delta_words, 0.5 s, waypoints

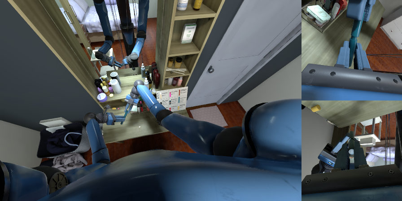R -181 707 349, -43 65 -63, 90 27 -34, 16. L -219 748 302, 76 61 23, 53 -38 -75, 16. Base. Camera 893, 0 85 53, 100 0 0

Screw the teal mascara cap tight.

R near 2 tipaway 17 ccw 26 tipleft 25 close 16 L right 3 up 3 away 3 tipaway 0 close 16 B500500500
